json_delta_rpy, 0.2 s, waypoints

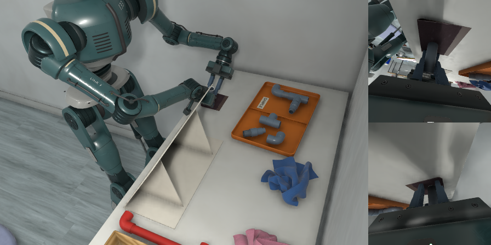R 348 243 797, -4 60 -80, -100 -7 0, 28. L 346 280 841, -2 -69 -73, 100 3 -6, 26. Base. Camera 977 -739 1726, -46 59 -66, 82 57 -7

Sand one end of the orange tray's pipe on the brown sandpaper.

{"right": {"position": {"x": 1.1, "y": -1.9, "z": -10.0}, "rotation": {"roll": -1.3, "pitch": 0.0, "yaw": 0.4}}, "left": {"position": {"x": -3.1, "y": 22.1, "z": -10.0}, "rotation": {"roll": -0.3, "pitch": 0.0, "yaw": 0.0}, "grip": 0.00}}
